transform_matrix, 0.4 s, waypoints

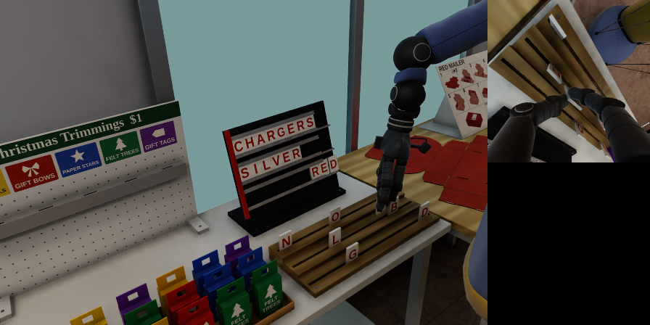R 508 -332 81, 4 24 -97, -63 76 16, 22, tips 0 -10 175, 15 8 176, -15 62 178. Camera 78 490 627, 69 -58 -43, -67 -74 -9
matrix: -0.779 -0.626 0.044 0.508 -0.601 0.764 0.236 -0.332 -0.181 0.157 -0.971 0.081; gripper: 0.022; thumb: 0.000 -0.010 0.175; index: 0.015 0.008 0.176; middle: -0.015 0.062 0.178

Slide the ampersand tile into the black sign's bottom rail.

matrix: -0.805 -0.593 -0.027 0.556 -0.572 0.762 0.302 -0.379 -0.159 0.258 -0.953 0.125; gripper: 0.007; thumb: 0.000 0.000 0.171; index: 0.015 -0.010 0.167
